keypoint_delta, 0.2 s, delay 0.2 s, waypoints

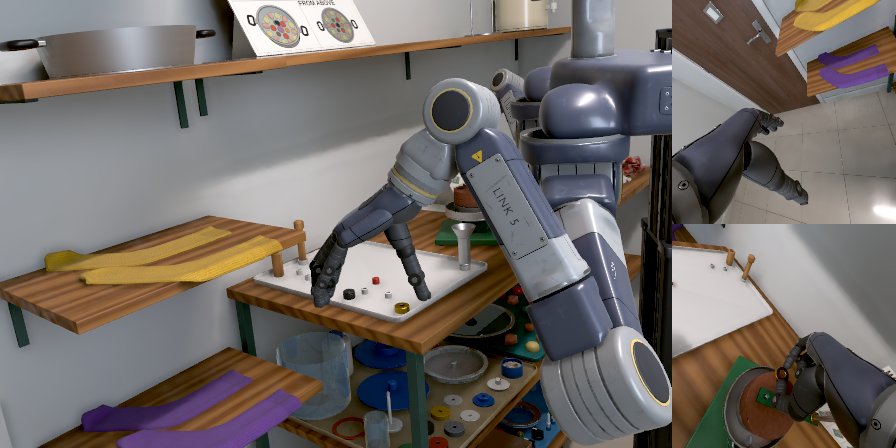R 331 343 1704, 0 100 -1, -94 0 35, 9, tips 18 30 107, 18 63 108, 7 44 64, -10 42 58, -22 41 52. L 18 285 696, 0 100 0, 97 0 -23, 96, tips 15 12 123, 21 -106 124, 4 -106 125, -13 -107 122, -28 -104 102. Base. Camera 567, -3 27 96, 100 9 0

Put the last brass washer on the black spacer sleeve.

R523499531492499505509499499t500502498i501495498m500500500r500500500l501499501 L500500499 B500500500
